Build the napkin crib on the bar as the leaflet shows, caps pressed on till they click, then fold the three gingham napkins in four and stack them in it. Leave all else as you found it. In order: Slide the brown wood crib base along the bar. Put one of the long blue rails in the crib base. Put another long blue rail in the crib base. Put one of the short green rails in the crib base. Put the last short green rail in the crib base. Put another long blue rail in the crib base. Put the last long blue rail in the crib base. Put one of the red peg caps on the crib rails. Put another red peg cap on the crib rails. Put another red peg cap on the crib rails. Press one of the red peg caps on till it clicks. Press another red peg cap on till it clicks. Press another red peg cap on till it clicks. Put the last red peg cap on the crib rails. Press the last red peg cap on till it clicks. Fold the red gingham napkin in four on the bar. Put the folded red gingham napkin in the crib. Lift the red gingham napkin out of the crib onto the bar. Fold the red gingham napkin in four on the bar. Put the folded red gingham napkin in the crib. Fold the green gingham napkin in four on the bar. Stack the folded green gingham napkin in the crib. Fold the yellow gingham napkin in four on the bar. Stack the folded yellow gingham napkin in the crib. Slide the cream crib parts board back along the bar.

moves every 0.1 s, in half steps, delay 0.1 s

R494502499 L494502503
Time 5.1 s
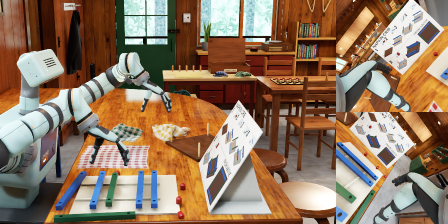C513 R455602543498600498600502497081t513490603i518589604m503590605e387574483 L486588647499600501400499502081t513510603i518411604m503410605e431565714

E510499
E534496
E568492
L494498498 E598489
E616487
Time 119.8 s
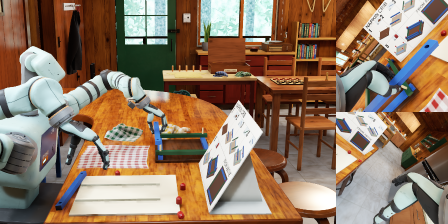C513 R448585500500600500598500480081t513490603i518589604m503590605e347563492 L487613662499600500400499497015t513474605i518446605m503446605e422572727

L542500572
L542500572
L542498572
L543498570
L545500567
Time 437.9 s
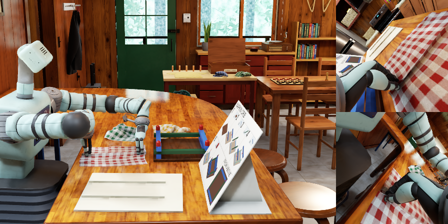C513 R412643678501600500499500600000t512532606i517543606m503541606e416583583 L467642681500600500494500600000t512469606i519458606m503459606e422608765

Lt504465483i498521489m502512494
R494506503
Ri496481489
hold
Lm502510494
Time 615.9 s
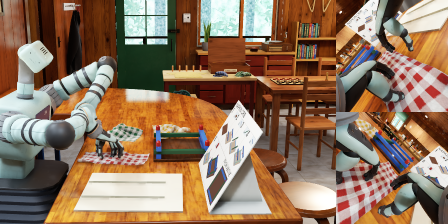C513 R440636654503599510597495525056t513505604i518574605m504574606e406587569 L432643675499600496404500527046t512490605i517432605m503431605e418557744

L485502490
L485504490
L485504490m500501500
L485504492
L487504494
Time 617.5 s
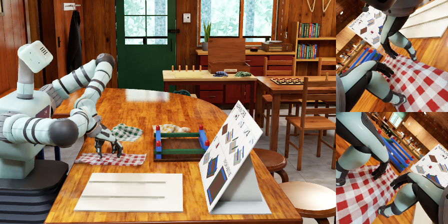C513 R439637656502599510598496521057t513504604i518574605m504574606e409586572 L433637674499600493404501528058t513496605i518426605m503425606e416555747

R490514513500502502500 L528504518496500499500
R491516511500502502500 L519512512496500499500
R493514507 L507520507
R493510505 L500520502
R493506505 L496516499500500500500
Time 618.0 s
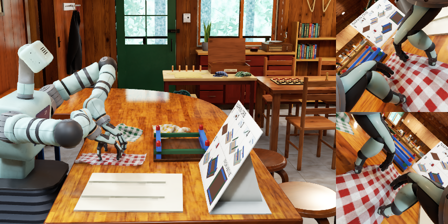C513 R438640658500599510598498518057t513504604i518574605m504574606e411588575 L441639679499599489404502528058t513496605i518426605m503425606e417560756

R491504505 L494510497
hold
hold
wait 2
R496506503 L494506499
R495512505 L494516499500500500500
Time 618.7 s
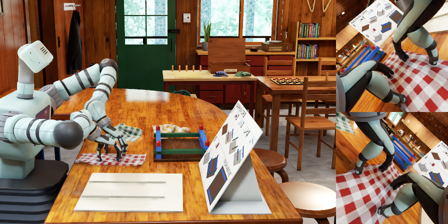C513 R438641658500599510598498518057t513504604i518574605m504574606e411588575 L441641679499599489404502528058t513496605i518426605m503425606e418562756

R493510505 L492518499
L492514499
L492512497
R493504505 L492510499m500501500
L494508499
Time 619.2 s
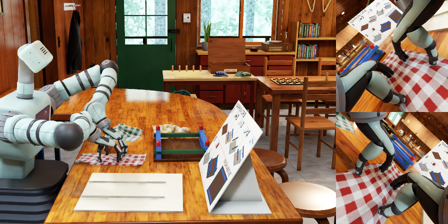C513 R438642658501599510598498518057t513504604i518574605m504574606e412590575 L441643678499599489404503528058t512496604i518426605m503425606e418563755

R496504503
R496504503 Lm500501500
hold
R493506505m500501500 L492506499
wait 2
Rt500504500i500497500m500498500 Lt500497500i500502500m500503500
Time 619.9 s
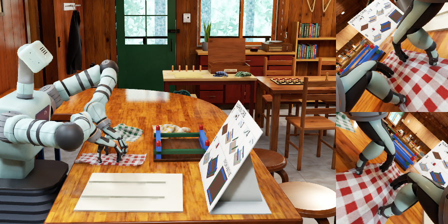C513 R438643658501599510598498518058t513504604i518574605m504574605e412590576 L441643678499599489404502528058t513496605i518426605m503425605e418563756

Rt500506500i500495500m500495500 L494508499t500495500i500504500m500505500
Ri500495500 Li500504500
Rt500506500i500495500m500495500 Lt500495500i500504500m500505500
Rt500506500i500495500m500495500 Lt500495500i500505500m500505500
Ri500495500m500495500 Lt500495500m500505500
Rt500506500i500495500m500495500 Lt500495500i500505500m500505500
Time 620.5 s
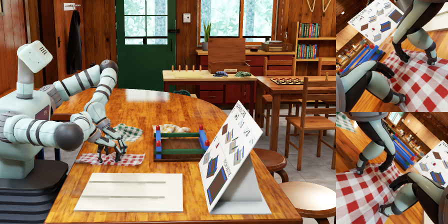C513 R438643659500599510598498518048t513508604i518568605m504569605e412590576 L441643679499599489404502528051t513494604i517431605m503431605e418564756

R496506503i500495500m500495500 Lt500494500i500505500m500505500
Rt500505500i500495500 Li500505500m500505500
Rt500505500i500495500m500495500 Lt500494500i500505500m500505500
Ri500495500 Lt500494500i500506500m500505500
Rt500505500i500495500m500496500 Li500506500m500505500
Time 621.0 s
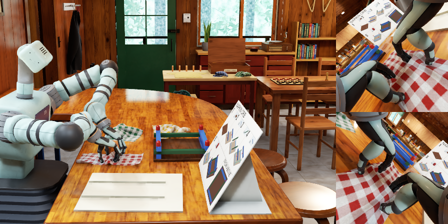C513 R438643659500599510598498518037t513512604i517560605m504563605e412590576 L441643679499599489404502528041t513491604i517439605m504437605e418564756

Rt500505500i500495500m500496500 Lt500494500i500506500m500505500
Ri500495500m500496500 Li500506500m500505500
Rt500505500i500495500m500496500 Lt500494500i500506500m500505500
Rt500505500i500495500m500496500 Lt500494500i500506500m500505500
Rt500505500i500494500m500496500 Lt500494500i500506500m500504500
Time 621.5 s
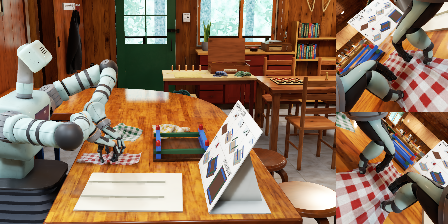C513 R438643659500599510598498518028t513515604i518553606m504558605e412590576 L441643678499599489404502528029t513487604i517448606m504444605e418564756

Rt500505500i500494499m500496500 Lt500494500i500506500m500504500
Rt500505500i500493499m500496500 Lt500494500i500507499m500504500
Rt500506500i500493500m500496501 Lt500493500i500507499m500504500
Rm500496500 Lt500493500i500506499m500505500
Rt500506500i500493499m500495500 Lt500492500i500505499m500505500
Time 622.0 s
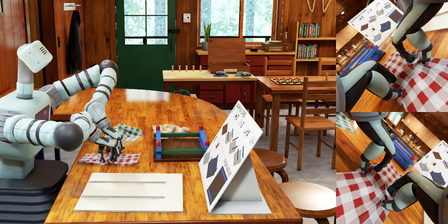C513 R438643659500599510598498518017t513519605i518546606m504552605e412590576 L441643678499599489404502528017t513483605i517457605m504450605e418563756

Rt500506500i500493498m500495500 Lt500492500m500505500
Rt500507500m499495500 Lt499491499m500505500
Rt499507500m499495500 Lt499491499m500505500
Rt499508499m500495500 Lt499491500m500505500
R494506503t499503499m500495500 Lt500493500m499500500
